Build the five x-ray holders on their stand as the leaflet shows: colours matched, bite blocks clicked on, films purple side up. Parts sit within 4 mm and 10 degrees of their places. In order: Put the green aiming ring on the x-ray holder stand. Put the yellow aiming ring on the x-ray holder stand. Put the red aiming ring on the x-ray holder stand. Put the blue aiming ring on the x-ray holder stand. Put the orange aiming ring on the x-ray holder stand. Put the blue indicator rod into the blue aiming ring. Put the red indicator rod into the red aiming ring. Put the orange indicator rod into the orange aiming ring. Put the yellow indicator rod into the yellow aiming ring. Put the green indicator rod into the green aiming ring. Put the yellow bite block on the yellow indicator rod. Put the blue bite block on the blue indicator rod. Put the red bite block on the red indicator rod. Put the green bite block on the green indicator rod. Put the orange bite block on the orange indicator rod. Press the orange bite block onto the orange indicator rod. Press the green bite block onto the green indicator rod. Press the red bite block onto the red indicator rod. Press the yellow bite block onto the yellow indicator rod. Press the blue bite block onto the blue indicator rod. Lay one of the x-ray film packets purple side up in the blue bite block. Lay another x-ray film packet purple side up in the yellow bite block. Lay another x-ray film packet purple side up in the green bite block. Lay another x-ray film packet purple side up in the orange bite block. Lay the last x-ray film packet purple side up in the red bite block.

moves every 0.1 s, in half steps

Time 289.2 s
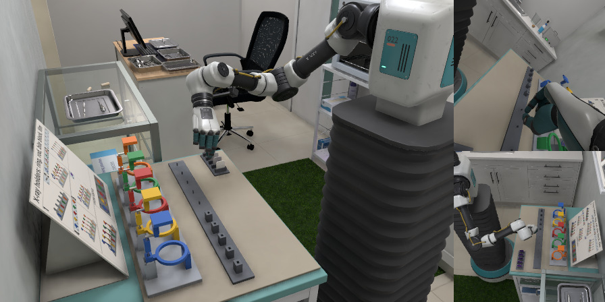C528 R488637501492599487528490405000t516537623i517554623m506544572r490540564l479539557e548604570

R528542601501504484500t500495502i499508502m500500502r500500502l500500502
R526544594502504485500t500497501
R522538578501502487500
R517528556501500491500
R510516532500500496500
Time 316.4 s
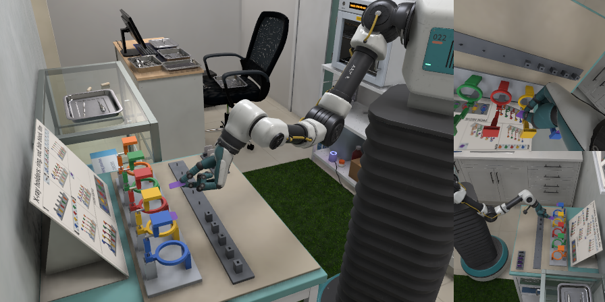C528 R474629449405527488529593480000t516542624i517554626m507545563r490543556l478541551e571616503

R493486448512478529500
R494488461509482523500
R497490472506488516500
R500492486
hold
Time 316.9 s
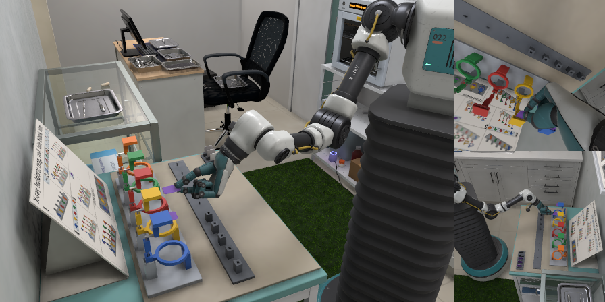C528 R473627441403515479517598489000t516542624i517554626m507545563r490543556l478541551e574615498

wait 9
R501496503
hold
hold
hold
hold
hold
hold
hold
hold
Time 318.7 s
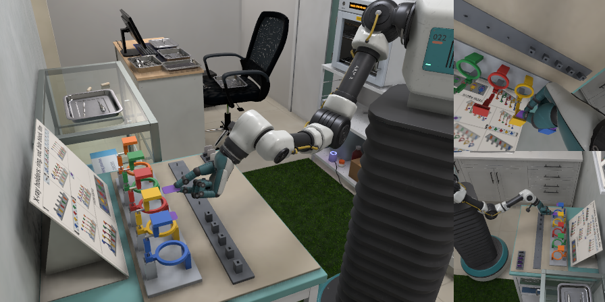C528 R472627441403515479517598488000t516542624i517554626m507545563r490543556l478541551e574615498

R502498501500498504500
R500500500498496506500
R498500499498496506500
R497498498500498504500
R492498497
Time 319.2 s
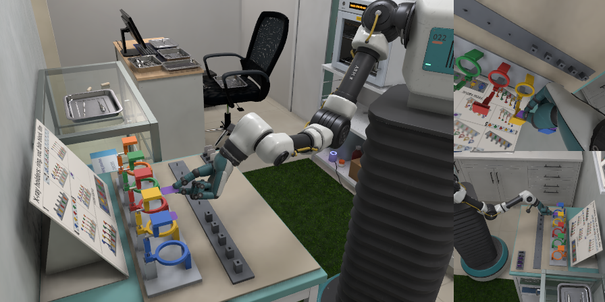C528 R471627441403511477514598488000t516542624i517554626m507545563r490543556l478541551e574616499

R487496494
R482496491
R476496489
R476496489
R478494491
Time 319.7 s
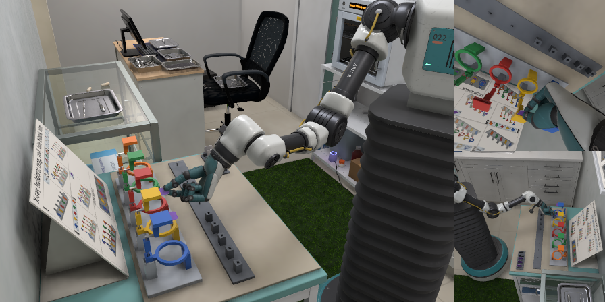C528 R465627438403511477514598488000t516542624i517554626m507545563r490543556l478541551e570613496

R487496494
hold
hold
hold
hold
Rt503509497i501490496
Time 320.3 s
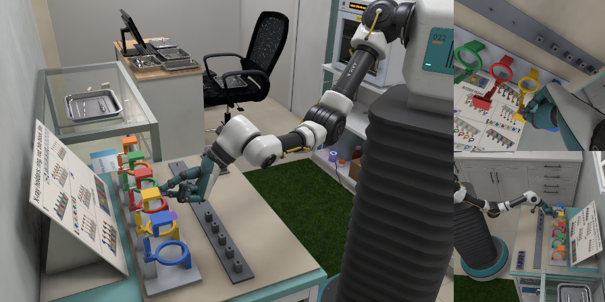C528 R464627438403511477514598488000t516542624i517554626m507545563r490543556l478541551e569611495

Rt501503499i500497499
Rt500499500i500501500
Rt500497500i500503500
Rt500495500i500505500
Rt500491500i499508500m500499505r500498503l500500503
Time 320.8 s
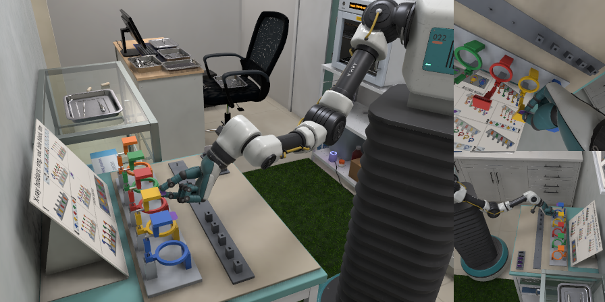C528 R464627438403511477514598488000t516539625i517557626m507545563r490543556l478541551e569611495

Rt500493500i499505500m500499504r500497504l500499503
Ri499502500m500499508r500498507l501498506
hold
Rt499500500m499501504r500500504l500500503
Rm499500502l500500502
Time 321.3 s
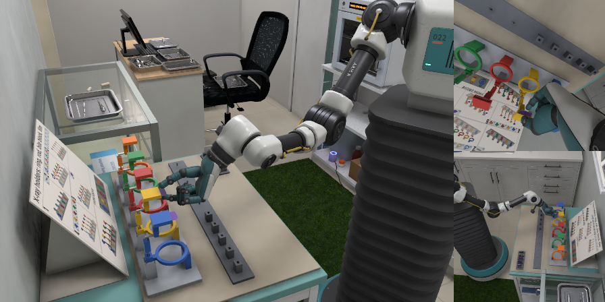C528 R464627438403511477514598488006t516532625i516562626m507543571r490540564l479539557e569611495

Rm500500502r500500502
Rm500500502
Rl501500501
R512496503m500500501
R529496511
R539496517498502496500
R537498521494510487500
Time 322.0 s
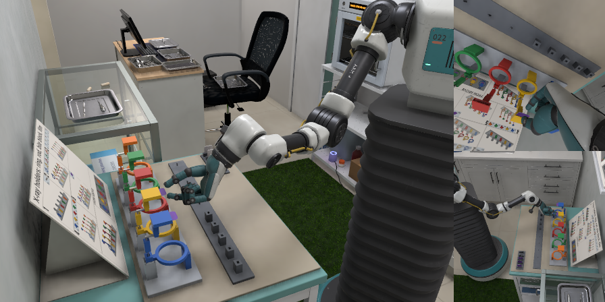C528 R468627440403511477515598488006t515532625i516562626m506543574r490540566l479539559e572614497

R527498522491518477500
R518502521489522472500
R510500521488522471500
R510500521489524469500
R510500521487524468500
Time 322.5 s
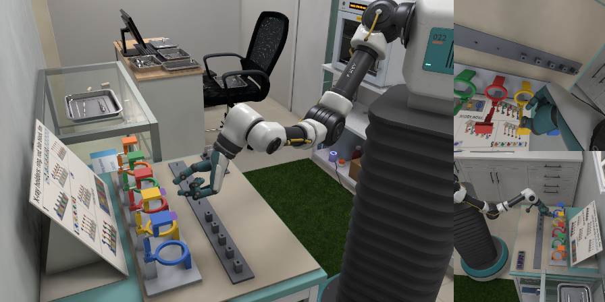C528 R472629445405531491533591475006t515532625i516562626m506543574r490540566l479539559e569612498

R510500521487524468500
R509500523487524468500
R509500523487524468500
R509502523487524468500
R510502521487524468500
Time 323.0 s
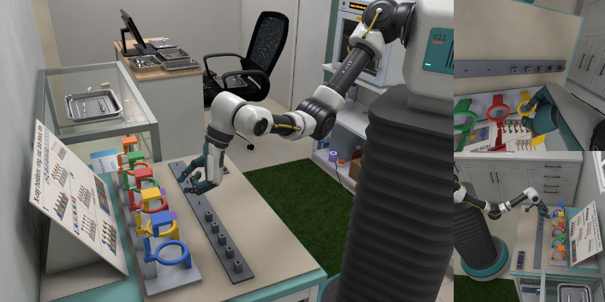C528 R474631451417555505549576457006t515532625i516562626m506543574r490540566l479539559e562608499

R509502523487524468500
R508500521486524470500
R508500521486522470500
R509502523487522468500
R508502524489522469500
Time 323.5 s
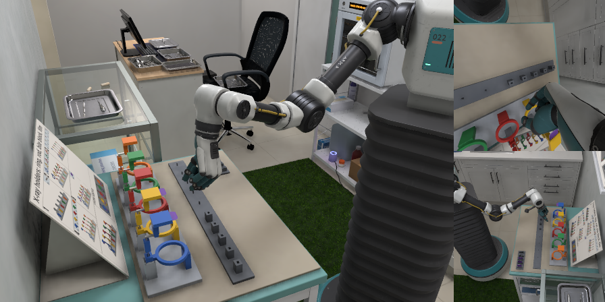C528 R477633457436576512556556440006t515532625i516562626m506543574r490540566l479539560e555604504

R507502523487524468500
R507502523487524468500
R508502524487524468500
R508504524486524470500
R507504526486524470500
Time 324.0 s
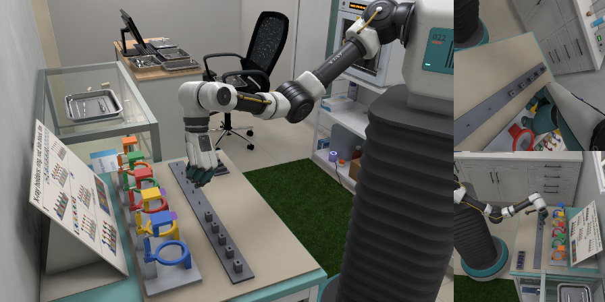C528 R479635462462591513554534423006t515532625i516562626m506543574r490540566l479539560e548599511

R507504526487524468500
R507504526487522468500
R508504524487524468500
R507504526486524470500
R507504526486524470500
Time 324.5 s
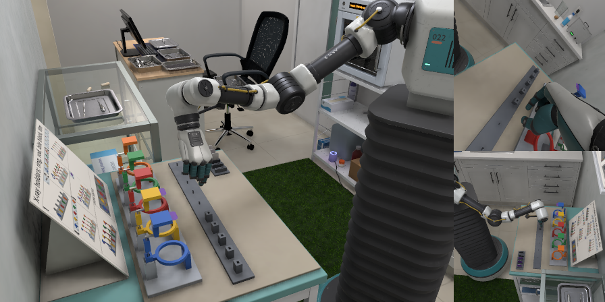C528 R481638468490599508544512411006t515532625i516562626m506543574r490540566l479539560e543595519

R507506526486522470500
R510506525487522468500
R508504524488522471500
R508502521490520475500
R506502516492514483500
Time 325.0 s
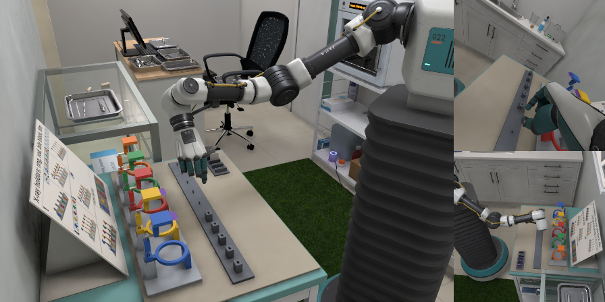C528 R483640474515599497527493404006t515532625i516562626m506543574r490540566l479539560e541592526

R505500510495508490500
hold
hold
hold
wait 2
R507496500
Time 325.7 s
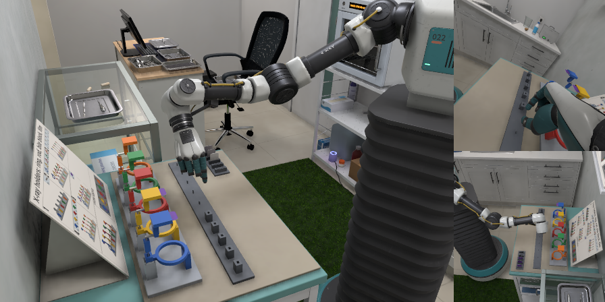C528 R483640475520598494523490403006t515532625i516562626m506543574r490540566l479539560e540592527

hold
hold
hold
B498499500
B493494500
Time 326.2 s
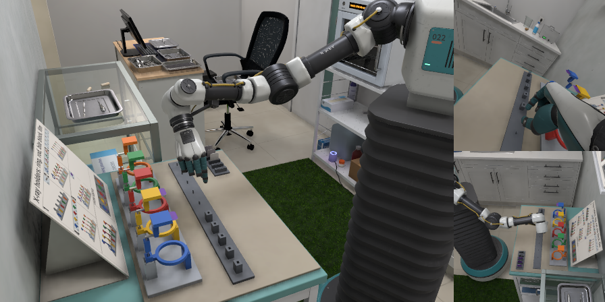C528 R484640475520598494523490403006t515532625i516562626m506543574r490540566l479539560e541592527

B486488500
B479482500
B474478500
B470475500
B469474500
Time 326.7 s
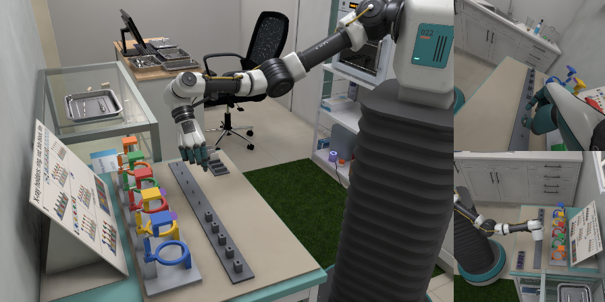C528 R483640492520598494523490403006t515532625i516562626m506543574r490540566l479539560e540592542

B470475500
B472476499
B475477500
B482482500
B490491499
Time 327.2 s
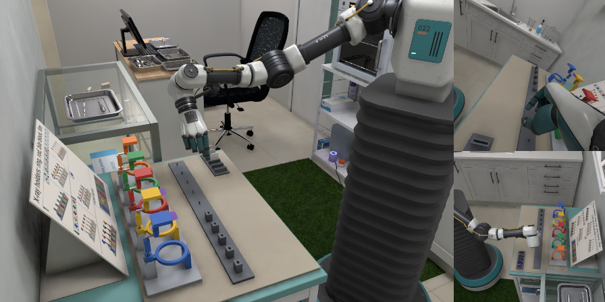C528 R483640508519598494523490403006t515532625i516562626m506543574r490540566l479539560e538591560

hold
hold
hold
hold
hold
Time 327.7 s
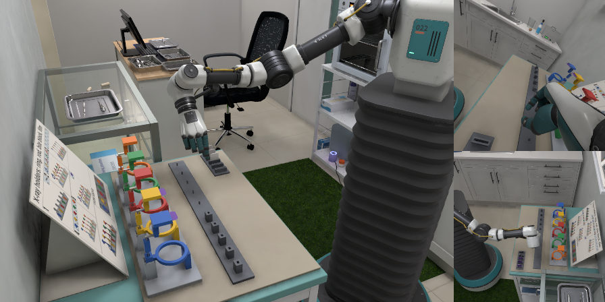C528 R483639505519598495523490403006t515532625i516562626m506543574r490540566l479539560e539591561

hold
hold
hold
hold
hold
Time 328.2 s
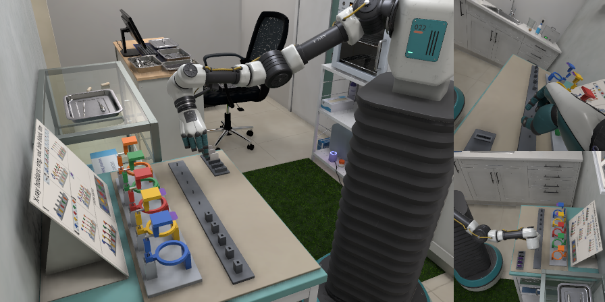C528 R483640507519598494523490403006t515532625i516562626m506543574r490540566l479539560e539591561

R501502506
R502508523
R506514546
R512524574
R518532599
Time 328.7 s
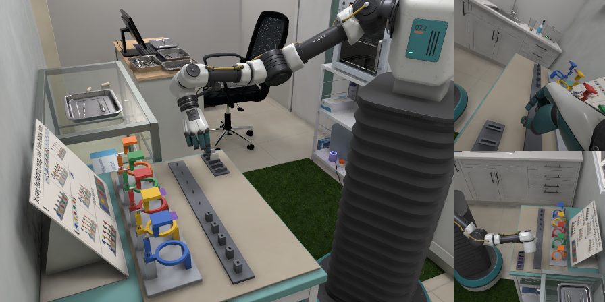C528 R484641514519598495523490403006t515532625i516562626m506543574r490540566l479539560e540592569

R520538610
R521536605
R516528583
R510520559
R504512531
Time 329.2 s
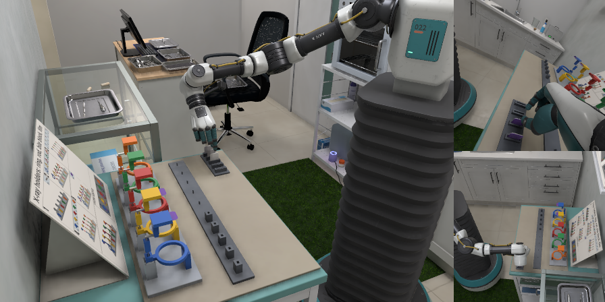C528 R489649536519598494523490403006t515532625i516562626m506543574r490540566l479539560e543590589

hold
hold
hold
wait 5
R497506505
R494510506
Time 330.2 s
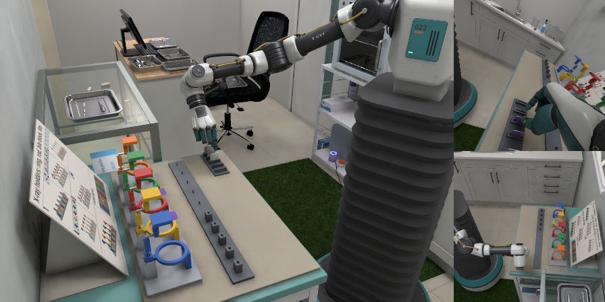C528 R488649537519598494523490403006t515532625i516562626m506543574r490540566l479539560e543589589

hold
hold
hold
hold
R497516505501500498500
R497530505
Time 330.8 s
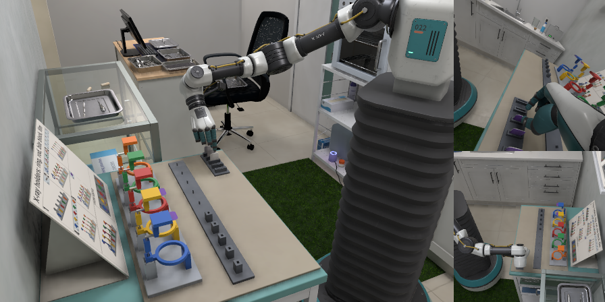C528 R488650538520598495523490403006t515532625i516562626m506543574r490540566l479539560e543590587

R499538502
R499536502
R498524503
hold
hold
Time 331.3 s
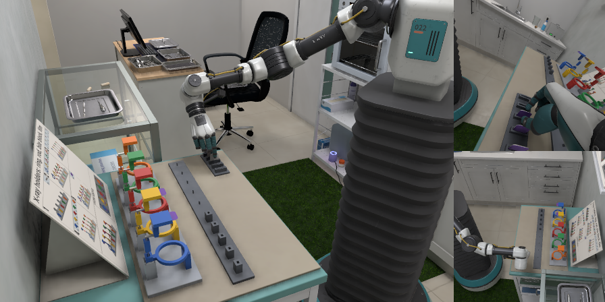C528 R488656537520598495523490403006t515532625i516562626m506543574r490540566l479539560e543593583

Rt500506500i500494500
hold
Rt500506500i500494500
Rt500506500i501494500
Rt500505500i501494500
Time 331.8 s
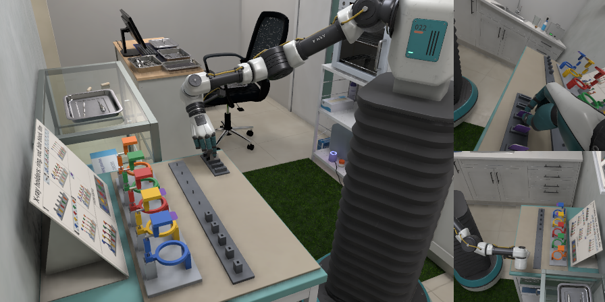C528 R488656538520598495523490403000t515539625i516555626m506543574r490540566l479539560e543593583

Rt501505498i501494498
Rt501508496i501490496m500500498r500500498l500500498
Rt502514494i502488495m500500497r500500497
Rt502516494i502491496m500500497l501500497
R498496503t502515495m500500497r500500497
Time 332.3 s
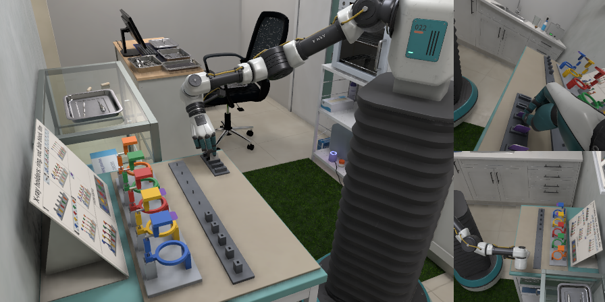C528 R488656538520598495523490403000t515538625i517550625m506544572r490540564l479539558e543593583

R498490503i501493497m500500497r500500497l501500498
R498482503m500500497l500500498
R498478503m500500497r500500497l500500498
R500476504
R501478503m500500497r500501497l500501498
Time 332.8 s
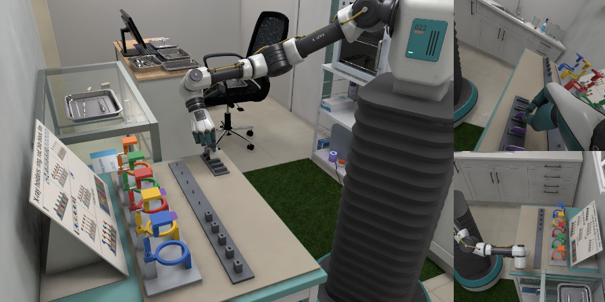C528 R488651538520598495523490403000t515538625i517550625m506544567r490540560l479540554e543591586

R499488502
R499498502m500500497r500501498l500501498
hold
hold
R496500500501496506500m500501499r500501499l500501499
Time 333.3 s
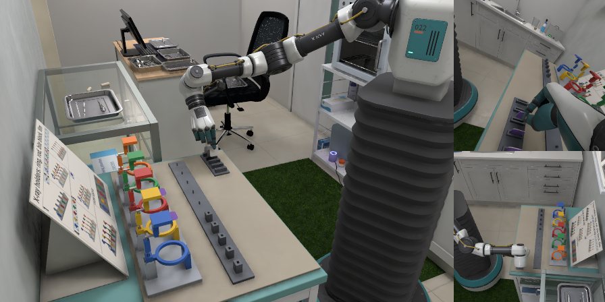C528 R488649537520598495523490403000t515538625i517550625m506544563r490541557l478541552e543590588

R491498492505492510500
R487494480509486520500
R483490470510482525500r499502499
R481488467512478529500
R481486467515478533500
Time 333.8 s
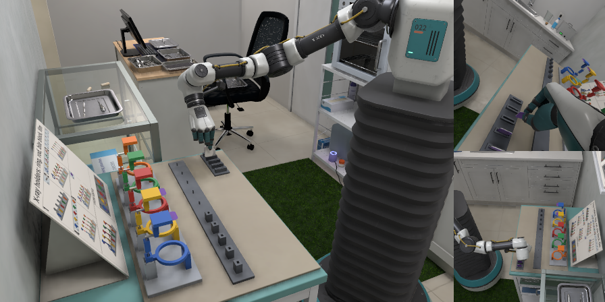C528 R484647532504600503535502406000t515538625i517550625m506545563r490543556l478542551e543591585

R481488467515478533500
R481488467515476533500
R481488467515476533500
R481488467515476533500
R481490467515478533500
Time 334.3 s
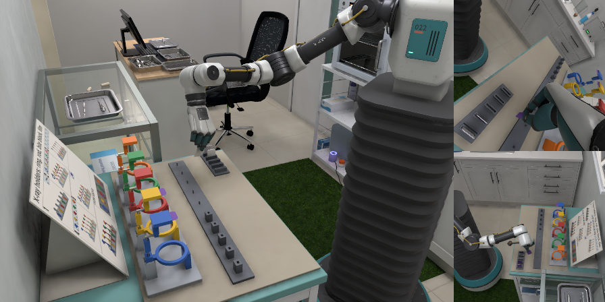C528 R478643523474596514549525416000t515538625i517550625m506545563r489543556l478542551e544597577

R483490468515478533500
R483490468515478533500
R482490469515476533500
R480492468515476533500
R480490468515476533500
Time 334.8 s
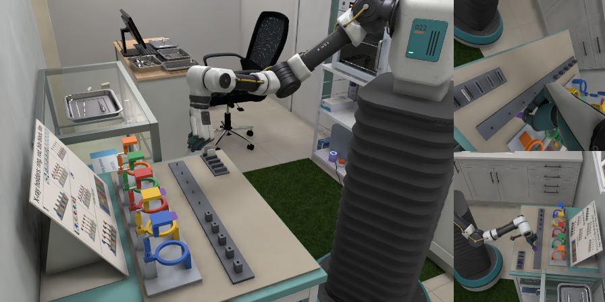C528 R473640516449584517553547430000t515538625i517550625m506545563r489543556l478542551e547603566

R482492469515478533500t503516495i501494497
R482492469515478533500
R482492469515478533500
R479492470516476534500
R480492471515476533500
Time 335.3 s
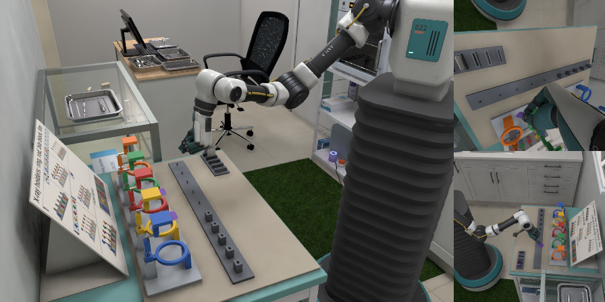C528 R467636506423562513548571449000t515539625i517550625m506545563r489543556l478542551e552608555

R479492470515476533500
R478492472515478533500
R478492472515478533500
R478492472515478533500
R478494472515476533500
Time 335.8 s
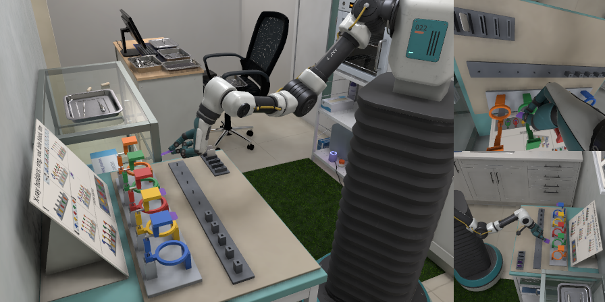C528 R461633498408540504536587465000t515539625i517550625m506545563r489543556l478542551e558611547

R478494472515476533500
R478494474515478533500
R478494474513478532500
R480494476511480531500
R484494480508484524500
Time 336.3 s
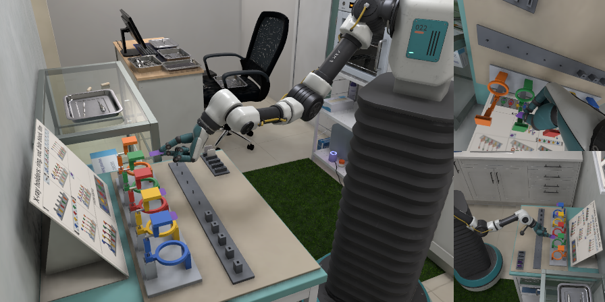C528 R455629489401512488514598483000t515539625i517550625m506545563r489543556l478542551e561613543

R490498489506488516500
R494498498505494508500
R498502503
hold
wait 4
Rt504516494i501494497
